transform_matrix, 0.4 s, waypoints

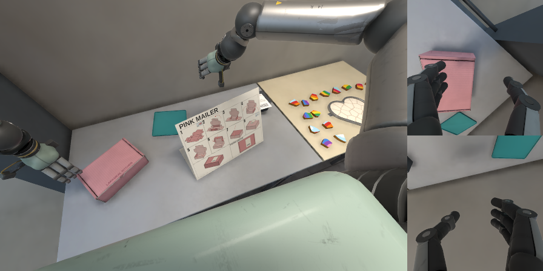R 701 -236 319, 64 5 -77, 4 99 10, 60, tips 0 -39 145, 23 38 147, 0 38 147, -23 38 147. L 502 421 179, 10 8 -99, 81 57 13, 110, tips 0 65 145, 23 -62 147, 0 -62 147, -23 -63 147. Base. Head -17 56. Camera 123 -22 733, 53 -16 -83, -30 -96 0
right matrix: -0.766 0.041 0.642 0.701 0.093 0.995 0.047 -0.236 -0.637 0.096 -0.765 0.319; gripper: 0.060; thumb: 0.000 -0.039 0.145; index: 0.023 0.038 0.147; middle: 0.000 0.038 0.147; ring: -0.023 0.038 0.147
left matrix: -0.577 0.810 0.101 0.502 0.817 0.571 0.082 0.421 0.009 0.130 -0.991 0.179; gripper: 0.110; thumb: 0.000 0.065 0.145; index: 0.023 -0.062 0.147; middle: 0.000 -0.062 0.147; ring: -0.023 -0.063 0.147
base: 0.000 0.000 0.000
head: -0.301 0.983

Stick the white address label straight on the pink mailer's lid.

right matrix: -0.767 0.042 0.640 0.701 0.087 0.995 0.039 -0.235 -0.636 0.085 -0.767 0.319; thumb: 0.000 -0.040 0.145; middle: 0.000 0.039 0.147
left matrix: -0.577 0.810 0.109 0.502 0.817 0.572 0.071 0.422 -0.005 0.130 -0.992 0.178; index: 0.023 -0.063 0.147; middle: 0.000 -0.063 0.147
base: -0.001 -0.001 -0.021
head: -0.298 0.984
